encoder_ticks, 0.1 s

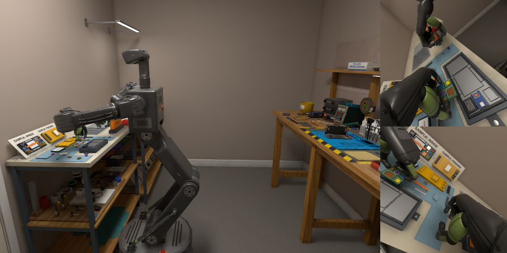R joints 101 56 -108 143 -131 81 -84, 375 -174 87, 0 1 -100, 100 -4 0, 14, tips 17 26 107, 18 67 108, 6 43 74, -10 40 66, -21 39 59. L joints 81 32 -89 98 101 -55 -32, 441 10 54, 0 0 -100, 2 100 0, 29, tips 15 -17 110, 16 -77 110, 6 -45 63, -10 -43 56, -22 -42 51. Torso joints 429. Base. Camera -300 1425 518, 4 -97 -25, -100 -4 -1
3200,2685,820,3678,561,2971,1088,14,17,26,107,18,67,108,6,43,74,-10,40,66,-21,39,59,2975,2418,1041,3160,3196,1423,1681,29,15,-17,110,16,-77,110,6,-45,63,-10,-43,56,-22,-42,51,429,0,0,2048

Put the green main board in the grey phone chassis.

3191,2726,803,3685,535,2952,1064,14,17,26,107,18,67,108,6,44,74,-10,40,66,-21,39,59,2986,2371,1003,3227,3121,1472,1817,15,15,-21,109,16,-72,109,6,-45,63,-10,-43,57,-22,-42,51,429,0,0,2048
